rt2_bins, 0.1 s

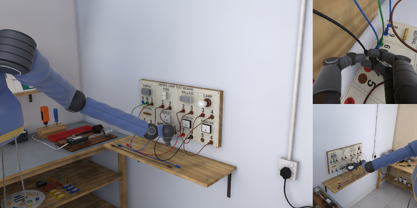R 983 -499 916, 85 33 -40, 28 36 89, 0, tips 0 -9 160, 15 16 162, -15 -1 158. Base. Camera -831 -1059 1577, 92 31 -24, 32 -95 -1

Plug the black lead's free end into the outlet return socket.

0 126 128 127 115 134 129 255 128 130 126 128 127 126 128 126 126 128 128 128
